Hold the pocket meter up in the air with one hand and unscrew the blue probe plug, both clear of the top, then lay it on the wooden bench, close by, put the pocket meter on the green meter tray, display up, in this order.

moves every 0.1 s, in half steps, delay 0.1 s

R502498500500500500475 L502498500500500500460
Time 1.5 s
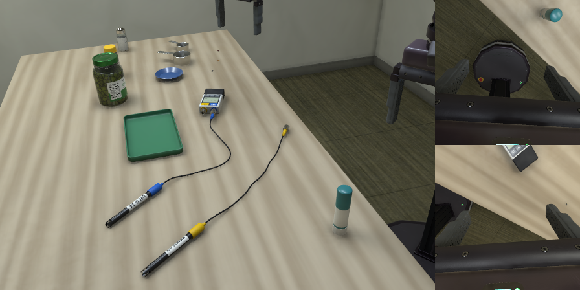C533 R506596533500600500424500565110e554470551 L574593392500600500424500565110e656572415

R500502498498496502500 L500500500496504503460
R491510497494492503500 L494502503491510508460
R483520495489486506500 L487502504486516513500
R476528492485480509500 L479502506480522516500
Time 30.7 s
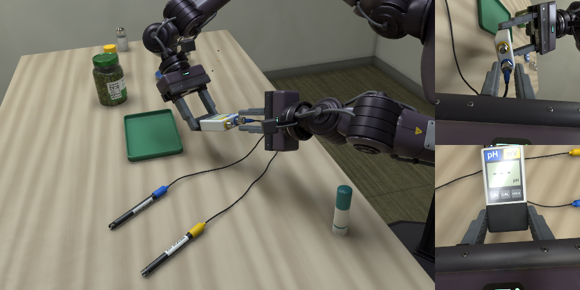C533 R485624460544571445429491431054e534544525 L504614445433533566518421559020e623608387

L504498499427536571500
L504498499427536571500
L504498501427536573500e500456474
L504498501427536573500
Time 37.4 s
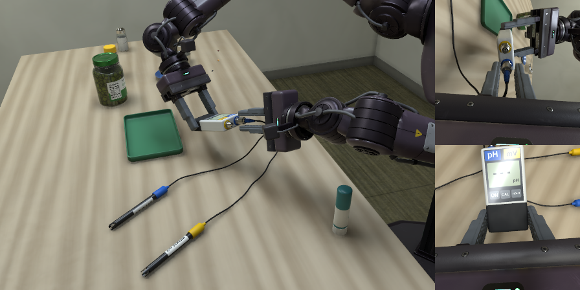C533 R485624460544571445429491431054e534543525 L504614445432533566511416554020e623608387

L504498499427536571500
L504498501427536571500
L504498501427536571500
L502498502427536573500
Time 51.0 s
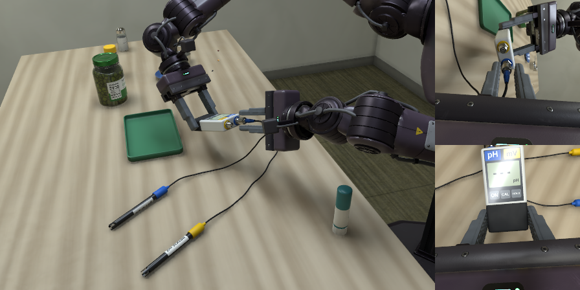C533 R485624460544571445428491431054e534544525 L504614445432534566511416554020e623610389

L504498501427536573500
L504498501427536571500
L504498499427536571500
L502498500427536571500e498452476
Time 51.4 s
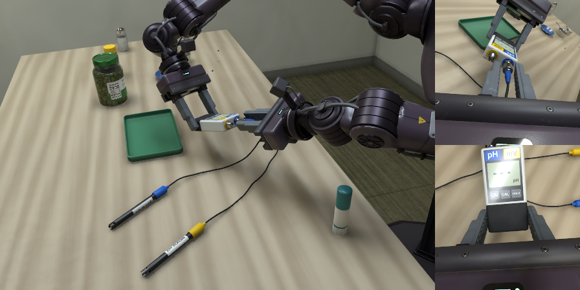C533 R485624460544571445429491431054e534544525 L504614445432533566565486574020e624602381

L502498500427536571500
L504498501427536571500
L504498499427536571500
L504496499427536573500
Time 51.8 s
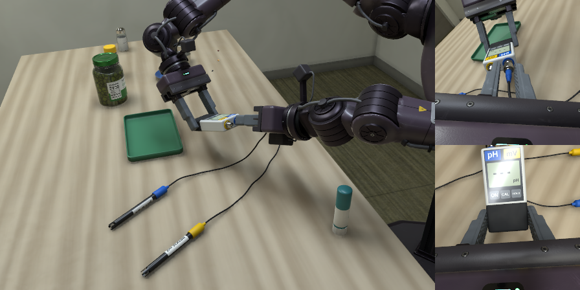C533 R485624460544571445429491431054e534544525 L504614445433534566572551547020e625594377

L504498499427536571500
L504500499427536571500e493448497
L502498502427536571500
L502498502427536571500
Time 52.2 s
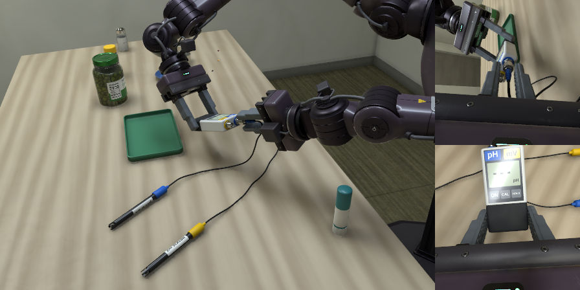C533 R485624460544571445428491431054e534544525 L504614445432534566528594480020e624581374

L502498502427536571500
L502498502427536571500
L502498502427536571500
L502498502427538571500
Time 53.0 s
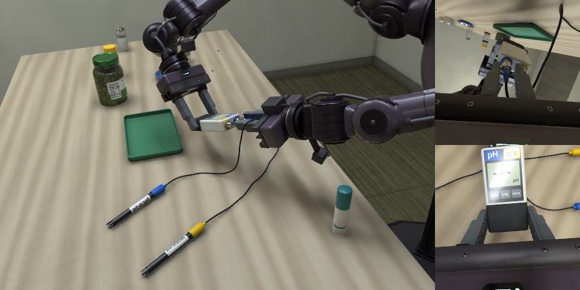C533 R485624460544571445428491431054e534544525 L504614445432534566436517425020e621564380

hold
L502498500500500500480
hold
hold
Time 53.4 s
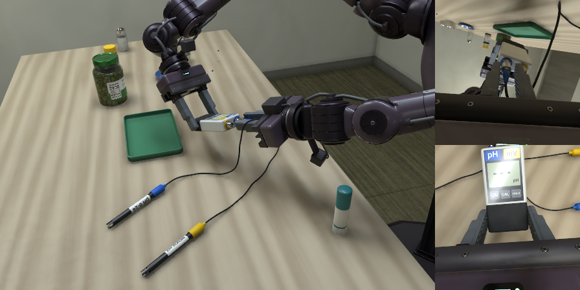C533 R485624460544571445428491431054e534544525 L504614445433534566436516425020e621564380

hold
hold
hold
L504496499514492487500
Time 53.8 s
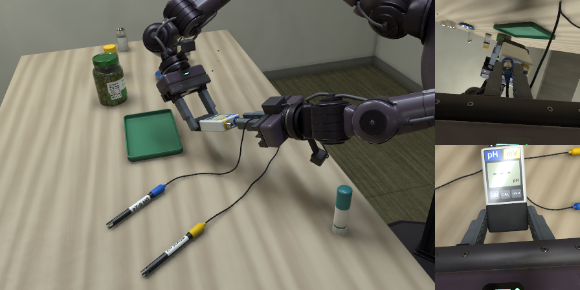C533 R485624460544571445428491431054e534543525 L504615445433534566435517426014e621564380

L504496499543476458500
L504498497566466436500
L504498497573464430500e504546487
L504498497573464429500
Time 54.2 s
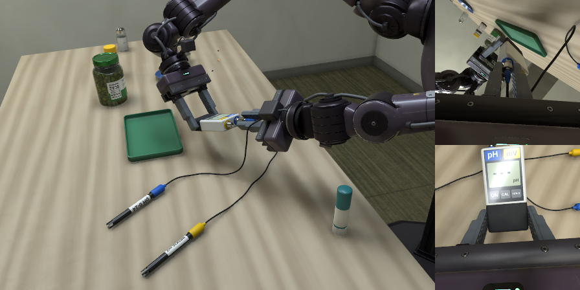C533 R485624460544571445428491431054e534544525 L504614445433533566470569434014e623572376

L504496499573464429500
L504496499571464429500
L506496499573462429500
L506496497573462429500e504542501
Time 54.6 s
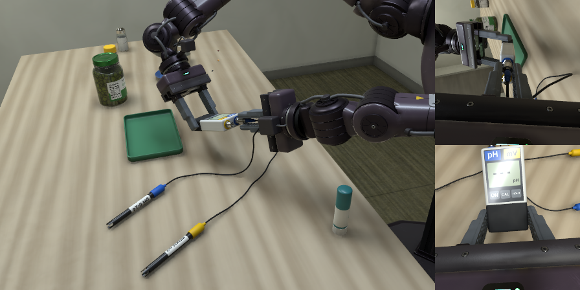C533 R485624460545570445428491431054e534544525 L504614445433534566523594475014e624579375

L506496497573464430500
L504496497573464430500
L504496497573464429500
L506494497573464429500
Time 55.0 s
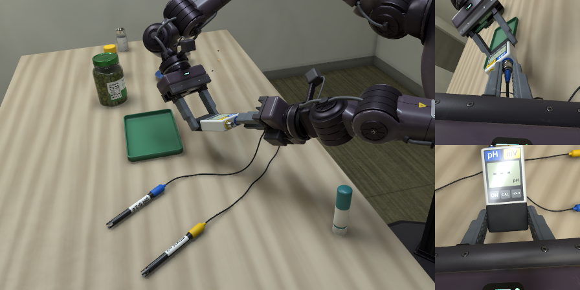C533 R485624459545570445428491431054e534544525 L504614445433534566570557542014e624592376

L506494499573464430500
L504496501557470443500
L502498502527486471500e496506511
L502498502
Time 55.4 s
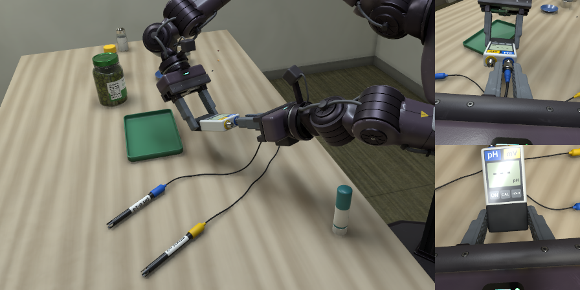C533 R485624460544571445429491431054e534544525 L505614444432534566571506570014e625599379

hold
L504498501500500502500
hold
hold
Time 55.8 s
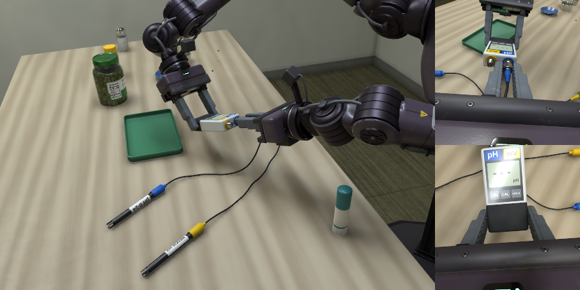C533 R485624460544571445429491431054e534544525 L505614444432533566571505570014e625599379

L502498500500500500500
hold
hold
hold
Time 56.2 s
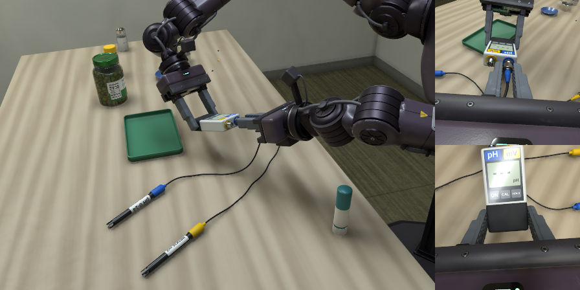C533 R485624460544571445429491431054e534544525 L505614444432533566571505570014e625599379

R488504514
R473510531502502500500
R459514542506512501500 L502498502
R447512546513522504500 L503500504
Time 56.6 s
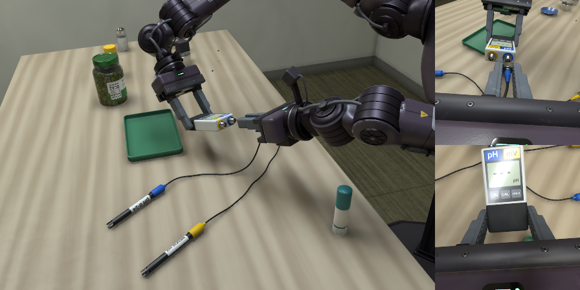C533 R479626465542572445426493433054e532546524 L505614444432534566571505570014e625599379

R445508546517528503500 L508510511497498494500
R445506546517530505500 L512524522492494489500
R445506546517532505500 L514540534487490484500
R445506546519532505500 L516552546486486478500
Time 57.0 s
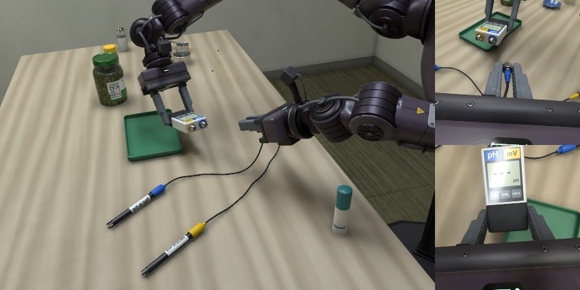C533 R465629475528580447413498451054e531547523 L506620449433542561568503573014e623599380

R445506546519532505500 L517558550483486474500
R445504546519532505500 L518558548483486474500
R450504541517528505500 L517550538486488480500
R459502535515524504500 L513540528489492486500
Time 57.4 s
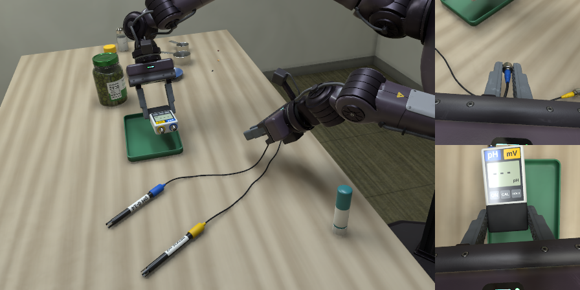C533 R452631485513588454404500473054e529549520 L509632459436560548560500580014e618599388

R472500525511518502500 L509534517492496491500
R483498517507512503500 L507530507497498496500
R495498509 L505526503
L504522499500500500524
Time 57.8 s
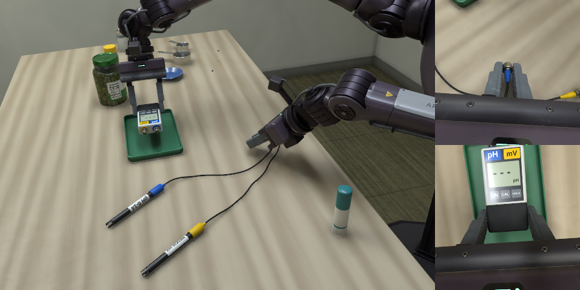C533 R447632489508591459402500482054e528550518 L510639461438564545559500581014e617599390

L504512499
R504496499
hold
hold
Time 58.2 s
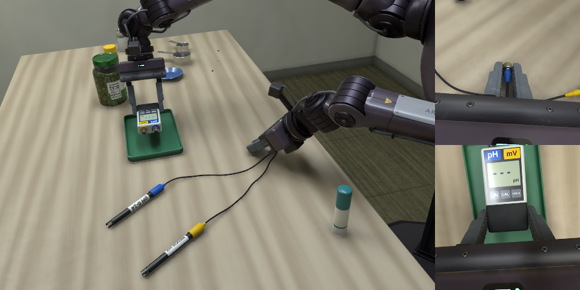C533 R447632489508591459402500482054e528550518 L510642461438564545559500581026e618601391

hold
hold
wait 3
R506496501
hold
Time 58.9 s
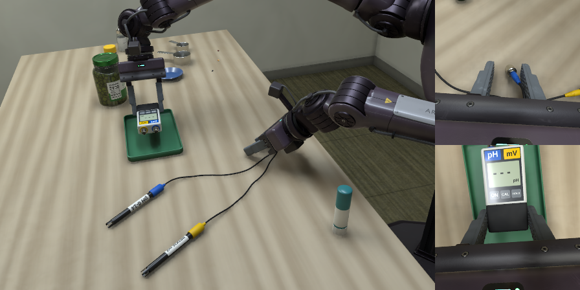C533 R447632489508591459402500482054e528550518 L510642461438564545559500581038e618601391

R506496499
hold
hold
L506480499e496486499
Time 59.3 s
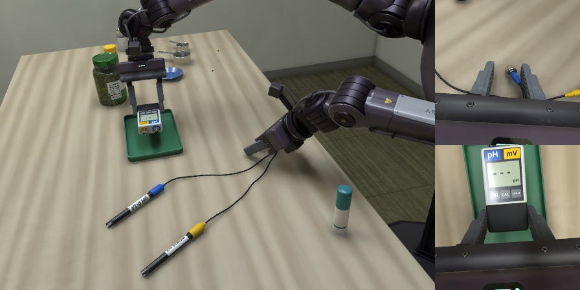C533 R448632489508591459402500482054e528550518 L510642461438564545559500581038e618601391

L511458496e495476493
L515438491
L516428489
L517426491
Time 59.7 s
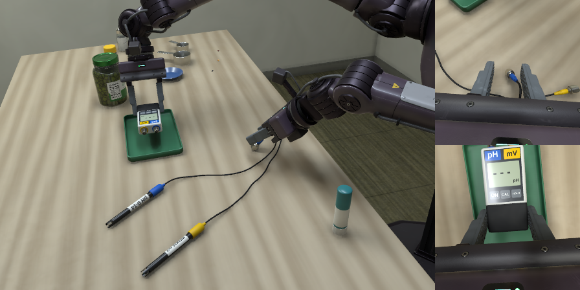C533 R448632489508591459402500482054e528550518 L512630460438564545559500581038e618596387

L517432491
L513450494
L510468496
L506484499
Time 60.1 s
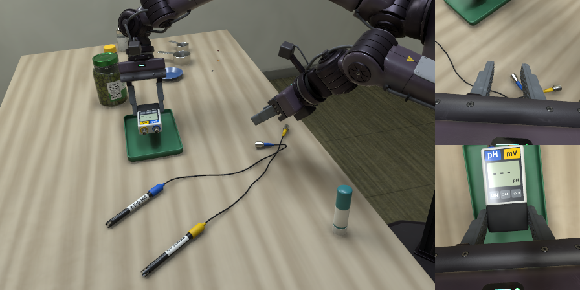C533 R448632489508591459402500482054e528550518 L515619458438564545559500581038e618591385

hold
hold
hold
R504512501
R504528501
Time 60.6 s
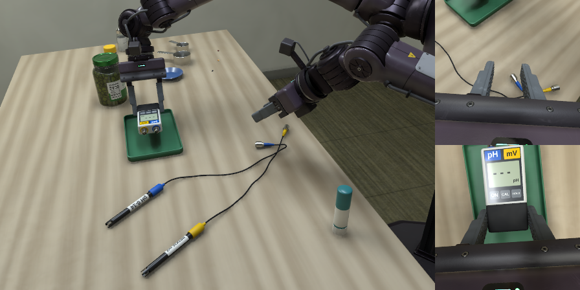C533 R447633489508591459402500482054e528551518 L515618458438564545559500581038e618591385

R502532502 L502498500
R502528500
R504522499
R506516501500502500518
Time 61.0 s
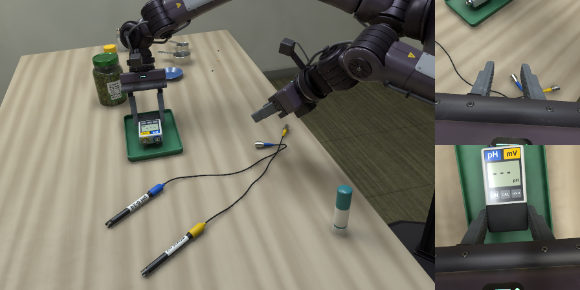C533 R447640489508591459402500482054e527554518 L514618458438564545559500581038e618591385

hold
hold
R504498499
hold
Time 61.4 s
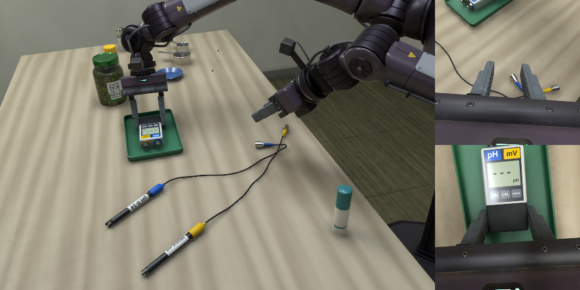C533 R447641489508591459401500483068e526555518 L515618458438564545559500581038e618591385

hold
hold
hold
R504476501
R505454503
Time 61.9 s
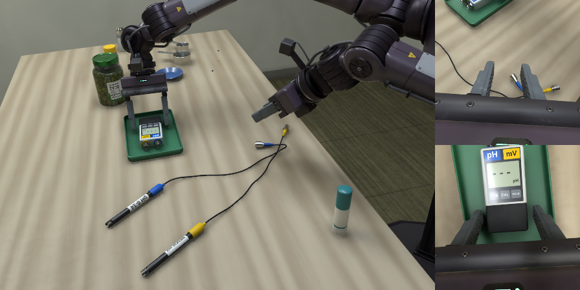C533 R447640489508591459401500483072e527554518 L514618458438564545559500581038e618591385

R505432503
R505418505
R505418505
R505426503
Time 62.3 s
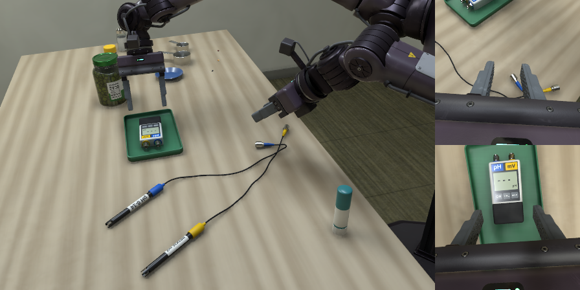C533 R447626490507591458401500483072e529549518 L515618458438564545559500581038e618591385

R503444504
R503464504
R504482501
hold
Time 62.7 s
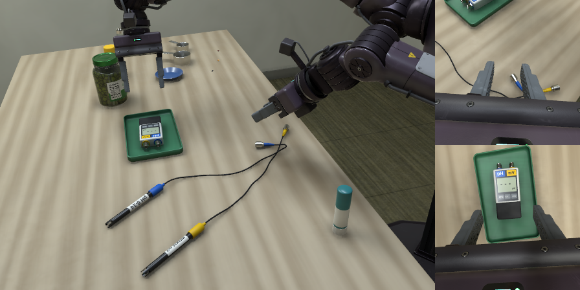C533 R447616491507591459401500483072e530544517 L515618458438564545559500581038e618591385

hold
hold
hold
hold
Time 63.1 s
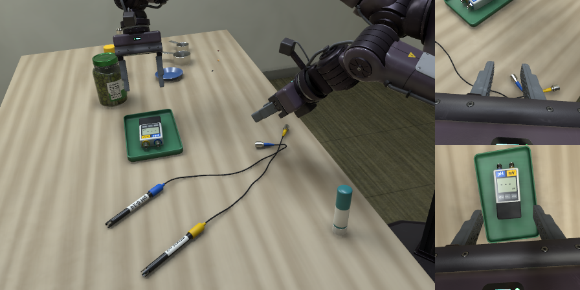C533 R447615491508591459401500483072e531544517 L515618458438564545559500581038e618591385

hold
hold
hold
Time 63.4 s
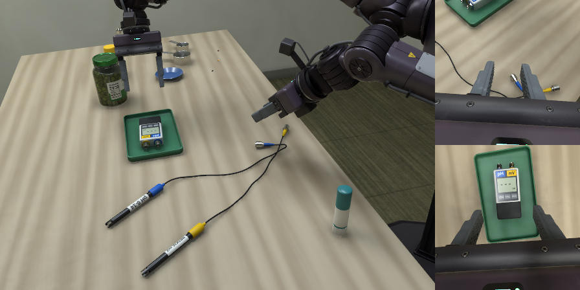C533 R447615491508591459401500483072e531544517 L515618458438564545559500581038e618591385

hold
hold
R504496499
done
